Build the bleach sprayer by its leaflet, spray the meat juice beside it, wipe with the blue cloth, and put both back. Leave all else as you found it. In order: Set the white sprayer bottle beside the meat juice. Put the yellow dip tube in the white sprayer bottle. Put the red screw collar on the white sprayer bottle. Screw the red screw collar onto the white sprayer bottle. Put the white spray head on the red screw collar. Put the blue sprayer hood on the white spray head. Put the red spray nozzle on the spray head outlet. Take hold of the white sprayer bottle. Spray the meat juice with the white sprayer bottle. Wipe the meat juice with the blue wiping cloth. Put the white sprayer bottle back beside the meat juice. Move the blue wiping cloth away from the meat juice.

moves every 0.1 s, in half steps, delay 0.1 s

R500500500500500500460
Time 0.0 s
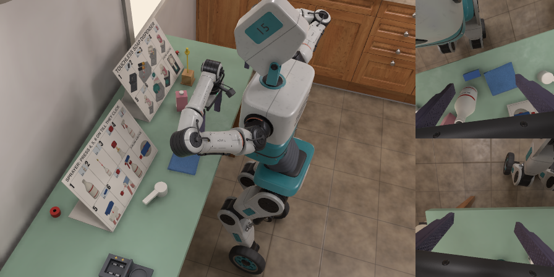C550 R566838665500600500456500410128e640785673 L512808532500600500456500410128e492754461

R487502508499504504460
R467508523499508509460
R445520512486518512460
R424532486471528514460
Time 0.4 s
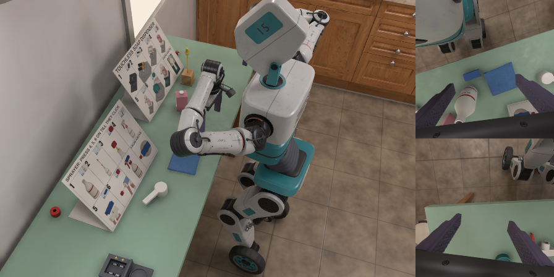C550 R561839668496600498451496413088e638786674 L512808532500600500456500410128e492754461

R417536444456534510464
R424530400443536501500
R441516370438538488500
R457498359440538474500
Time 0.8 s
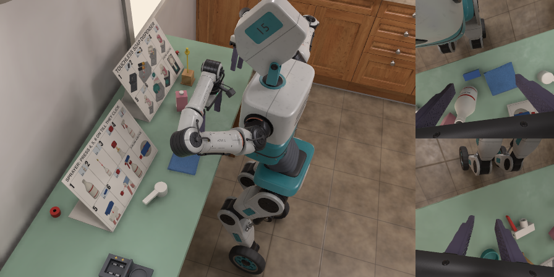C550 R545846652488593465431466436044e628796679 L512808532500600500456500410128e492754461

R476482365446538462500
R493472375453538452500e443538504
R512470400470538442500e453522504
R527470434491536437500
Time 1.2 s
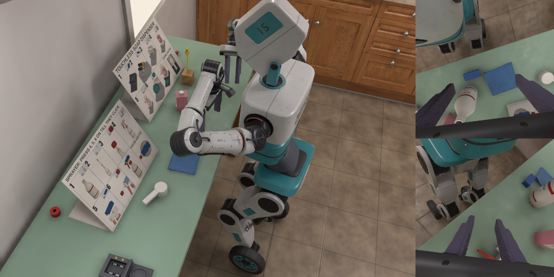C550 R540842624499575434407475472044e614808681 L512808532500600500456500410128e492754461

R538480488519528445500
R540494548551518460500
R529498597568506480500e465464507
R512490629576496497500e477444508
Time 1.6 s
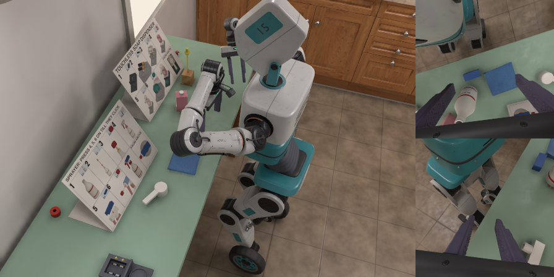C550 R548839626516586452401513491044e605807682 L512808532500600500456500410128e492754461

R499478632571494507500e493438507
R490468618562494510500e502428504 Le499500502
R486464606554494511500e510422500 Le499500502
R483454600551494511500e515424496
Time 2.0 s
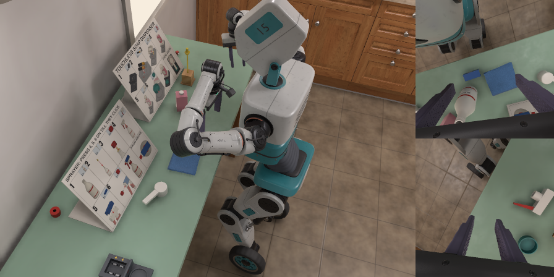C550 R547834653513599499401513494044e602794683 L512808532500600500456500410128e492754461

R482440598551496511500e515428493
R480432594550496513500e513434489
R480426587548498515500e514442488
R484424577547500514500e514450488
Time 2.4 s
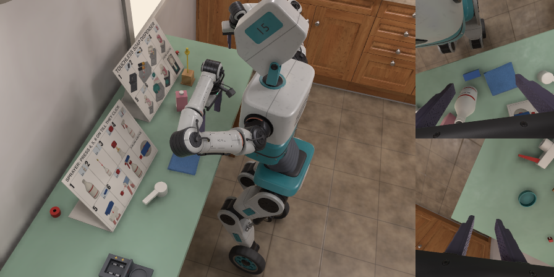C550 R544820674504593536400506495044e606778682 L512808532500600500456500410128e492754461

R489434556536500511500e511460488
R493454537524500507500e509474491
R496476519512500504500
R498492506
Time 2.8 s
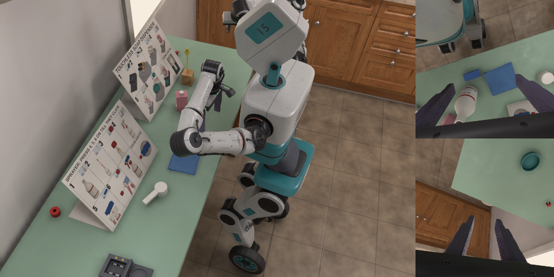C550 R542808685498582557400500496044e608770679 L512808532500600500456500410128e492754461

hold
hold
R500500500
R500492500e500490500 L500492500e501490498
R500478500e500476500 L500478500e501476498
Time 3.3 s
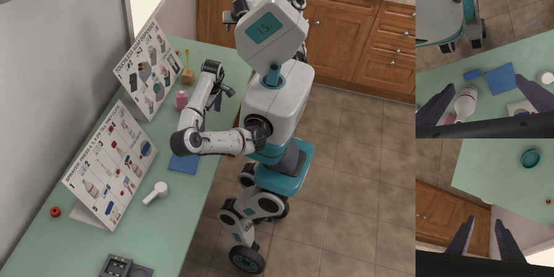C550 R542807685498582557400500496044e608769679 L512808532500600500456500410128e492754461

R500462500e500464500 L500462500e500464500
R500452500e498456499 L500452500e502458501
R500450500e498456499 L500450500e502456501
R500456500e498460499 L500456500e500458500
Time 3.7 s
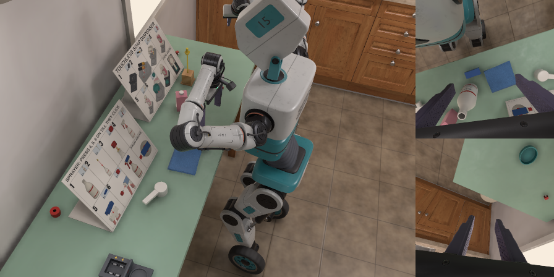C550 R542798685498582557400500496044e608762679 L512799532500600500456500410128e493747461

R500462500e500460500 L500460500e499460502
R500462500e500460500 L500462500e500460500
R500466500e500462500 L500468500e498462499
R500480500e502470501 L500480500e498470499
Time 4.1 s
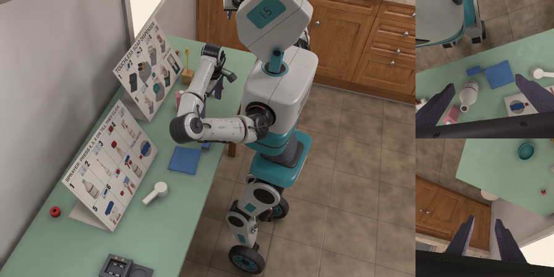C550 R542789685498582557400500496044e608753679 L512790532500600500455500410128e493738461

R500494500
hold
L500498500
hold
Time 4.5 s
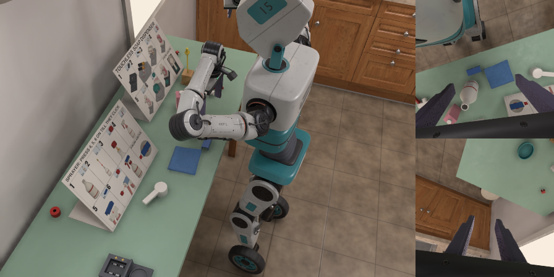C550 R542788685498582557400500496044e609749679 L512789532500600500456500410128e492734461

hold
B500500501
B500500505
B500500511
B500500518
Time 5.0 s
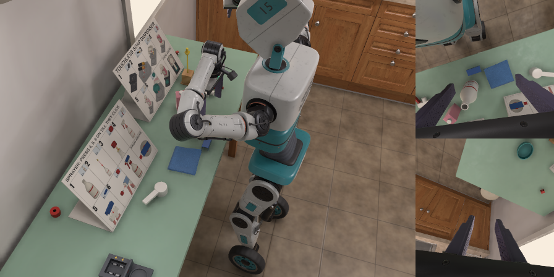C550 R541788685497582557400500495044e608749679 L512788532500600500456500410128e493734460

B500500524
R498500499 B500500530
B500500536
B500500542
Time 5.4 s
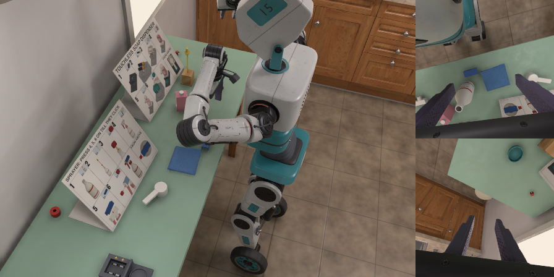C550 R531788681493582557401500488044e598749681 L513788527500600500462500407128e499734454

B500500547
L501500498 B500500552
B500500557
R498500499 B500500561
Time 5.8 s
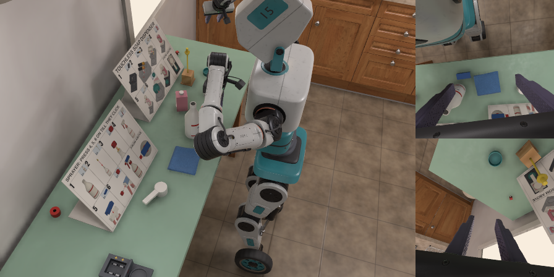C550 R512788672486582555403500474044e579749681 L517788516500600500476500403128e513734442

B500500565
B500500569
B500500573
B500500576
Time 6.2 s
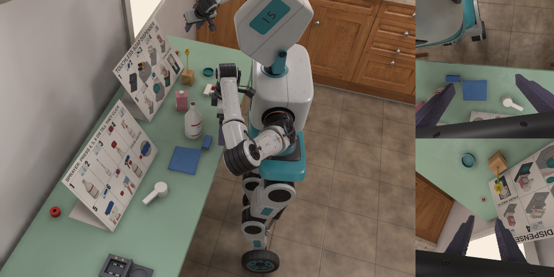C550 R489788654475582551410500456044e552749676 L524788503500600500496500400128e535734430

B500500578
B500500580
L501500498 B500500582
R501498498 B500500583
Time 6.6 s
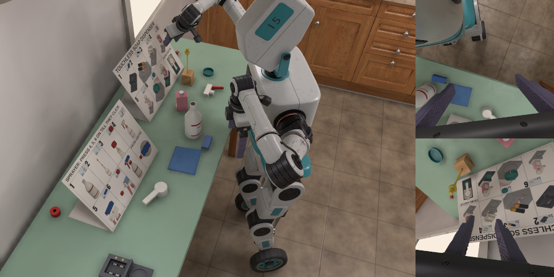C550 R466788628464582544423500436044e522749664 L536788489500600500520500402128e565734421

B500500584
B500500584
B500500583
B500500582
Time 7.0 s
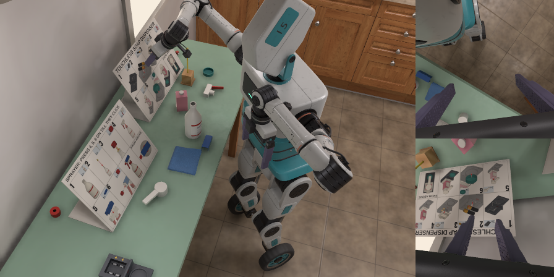C550 R449788594454582533442500418044e494749644 L553788478500600500544500410128e598734419

B500500581
R500500500 B500500580
B500500578
B500500575
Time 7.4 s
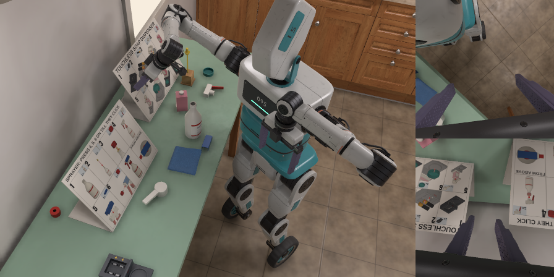C550 R441788558447582520465500407044e472749617 L571788472500600500565500424128e629734426

B500500571
B500500568
B500500564
B500500560
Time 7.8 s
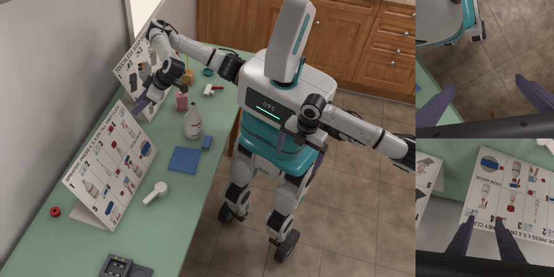C550 R442788525444582508486500401044e459749590 L587788470500600500580500440128e654734438

R499500502 B500500555
L498500499 B500500551
B500500545
B500500540
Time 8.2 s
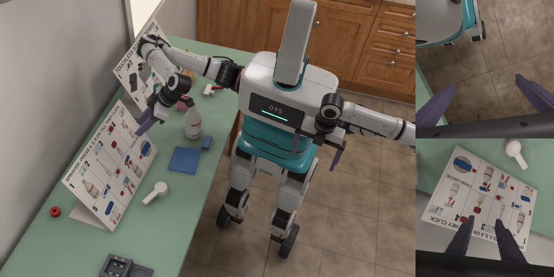C550 R448788501443582498503500400044e454749568 L601788471500600500589500455128e672734451

L499500502 B500500534
R499500502 B500500528
B500500522
B500500516
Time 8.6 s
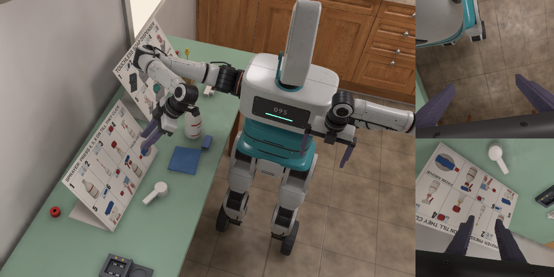C550 R454788486443582492514500401044e452749553 L608788473500600500594500465128e681734461

R499500502 L498500499 B500500509
B501500503
B509500500
L500500500 B523500500
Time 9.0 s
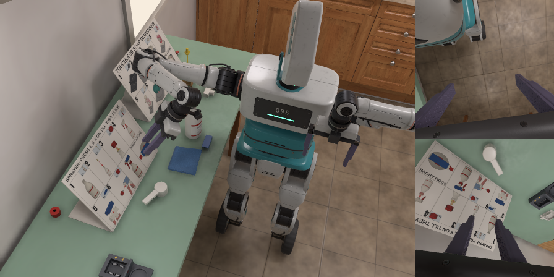C550 R455788482444582490517500402044e452749549 L611788474500600500595500468128e684734464

B538500500
B549500500
B555500500
B556500500
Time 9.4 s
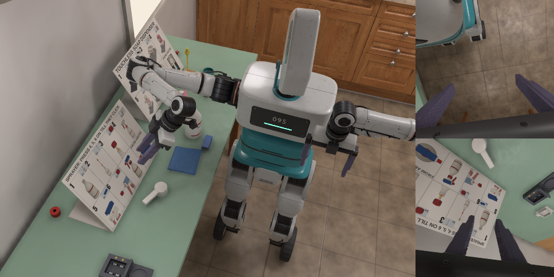C550 R451788468444582490518500402044e447749535 L606788460500600500595500468128e679734450

B552500500
B543500500
B530500500
B515500500
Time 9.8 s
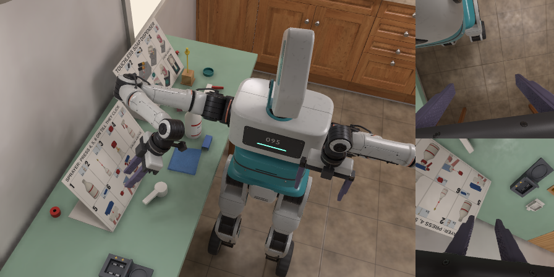C550 R443788446444582490517500402044e440749514 L598788437500600500595500468128e672734428

B504500498
B499500493
B500500487
B502500480
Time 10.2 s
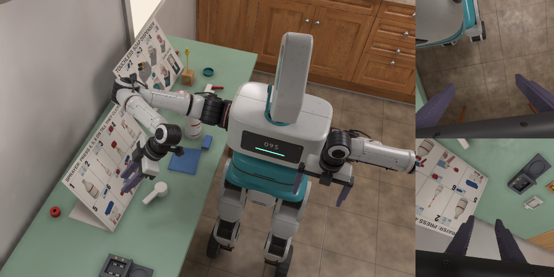C550 R442788444444582491517500401044e439749511 L597788434500600500594500467128e670734424

B503500473
R499500502 B504500467
B505500462
L498500499 B505500456
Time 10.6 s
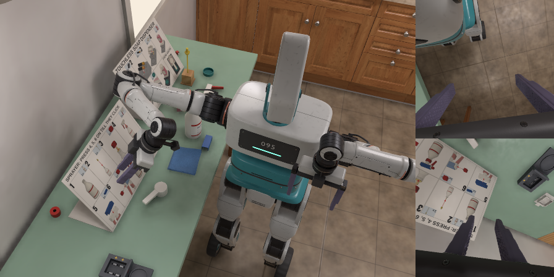C550 R437788454443582495509500400044e439749521 L591788431500600500592500460128e663734415

B505500450
B506500445
R500500503 B507499440
B507499435
